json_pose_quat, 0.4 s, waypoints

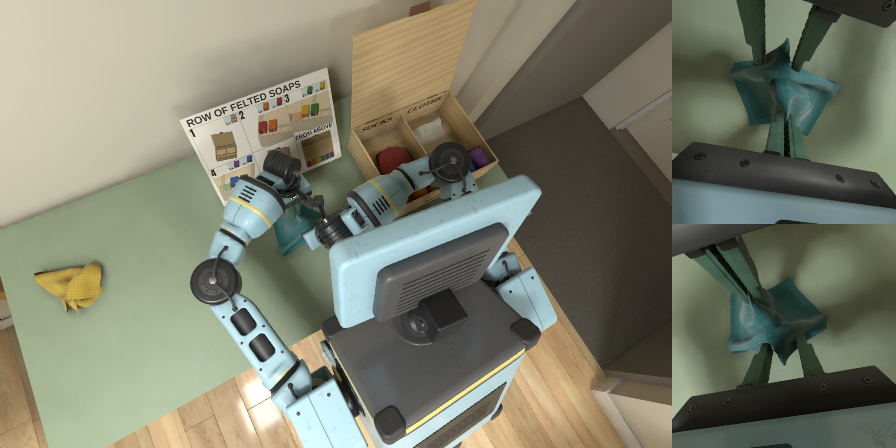R 457 43 896, 36 2 -93, 8 -100 0, 34. L 532 73 900, -27 -2 -96, -9 100 1, 4. Base. Camera 225 214 1868, 22 -23 -95, -48 -87 10
{"right": {"position": [0.457, 0.043, 0.896], "rotation": [0.006, -0.982, -0.037, -0.185], "gripper": 0.034}, "left": {"position": [0.532, 0.073, 0.900], "rotation": [0.135, 0.044, -0.990, 0.003], "gripper": 0.004}, "base": [0.000, 0.000, 0.000]}

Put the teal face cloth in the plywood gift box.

{"right": {"position": [0.457, 0.042, 0.897], "rotation": [0.006, -0.982, -0.037, -0.184], "gripper": 0.028}}
